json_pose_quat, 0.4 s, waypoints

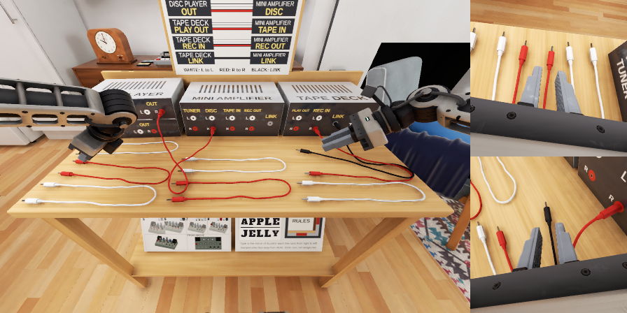R 518 -272 46, 24 70 -67, 95 -32 0, 21. L 487 387 45, 12 73 -67, 99 -16 -1, 21. Base. Head -1 41. Camera 124 -1 344, 75 -1 -66, -2 -100 0
{"right": {"position": [0.518, -0.272, 0.046], "rotation": [0.237, -0.743, -0.533, -0.329], "gripper": 0.021}, "left": {"position": [0.487, 0.387, 0.045], "rotation": [0.265, -0.698, -0.590, -0.308], "gripper": 0.021}, "base": [0.000, 0.000, 0.000], "head": [-0.017, 0.715]}

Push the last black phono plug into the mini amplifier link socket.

{"right": {"position": [0.528, -0.244, 0.037], "rotation": [0.237, -0.744, -0.532, -0.329]}, "left": {"position": [0.493, 0.415, 0.036], "rotation": [0.267, -0.694, -0.594, -0.307]}, "head": [-0.014, 0.713]}
